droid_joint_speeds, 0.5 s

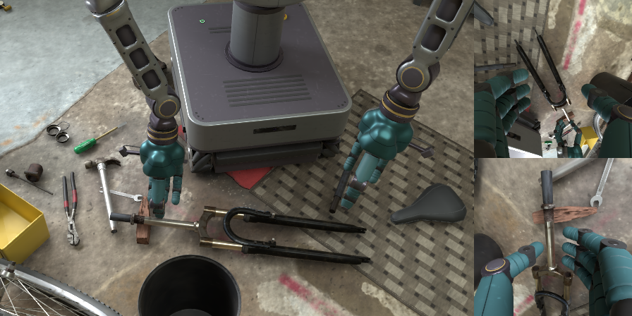R joints 56 108 8 69 14 -27 118, 463 -375 112, 26 -8 -96, -93 26 -27, 40, tips 0 -36 232, 37 33 234, 0 33 234, -37 33 234. L joints 9 87 -8 84 33 1 99, 643 124 351, 11 -20 -97, 77 -60 21, 116, tips 0 80 232, 37 -65 234, 0 -65 234, -37 -67 235. Torso joints 23. Camera 1372 -420 1402, -62 18 -76, 20 98 7

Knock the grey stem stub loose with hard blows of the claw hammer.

[-0.03, -0.13, -0.08, 0.11, 0.33, 0.07, 0.09, 0.80, 0.000, 0.000, 0.000, 0.000, 0.000, 0.000, 0.000, 0.000, 0.000, 0.000, 0.000, 0.000, 0.19, -0.03, 0.19, 0.01, -0.47, -0.32, -0.39, 0.62, 0.000, -0.031, 0.000, 0.000, 0.035, 0.000, 0.000, 0.035, 0.000, 0.000, 0.036, 0.000, 0.000]
